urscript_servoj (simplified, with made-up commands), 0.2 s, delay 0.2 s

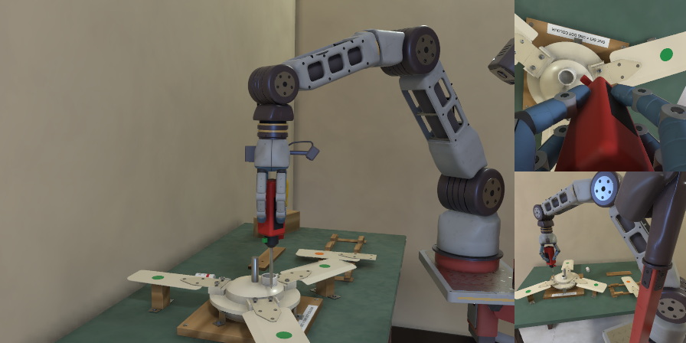R joints -39 32 77 1 70 -54, 787 397 1051, 1 2 -100, -5 100 2, 17, tips 19 -16 144, 18 18 145, -18 18 145, -18 -18 145. Torso joints 365. Base. Camera 702 1385 1264, 11 -99 -13, -99 -11 0
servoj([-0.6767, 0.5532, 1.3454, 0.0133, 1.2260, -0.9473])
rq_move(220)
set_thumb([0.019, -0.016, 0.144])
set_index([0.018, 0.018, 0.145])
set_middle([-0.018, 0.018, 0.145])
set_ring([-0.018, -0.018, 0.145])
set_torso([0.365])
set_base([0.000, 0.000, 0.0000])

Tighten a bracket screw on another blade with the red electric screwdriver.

servoj([-0.6756, 0.5531, 1.3500, 0.0145, 1.2192, -0.9475])
rq_move(250)
set_thumb([0.018, 0.021, 0.119])
set_index([0.018, -0.034, 0.103])
set_middle([-0.018, -0.034, 0.103])
set_ring([-0.016, 0.034, 0.103])
set_base([0.000, 0.000, -0.0001])
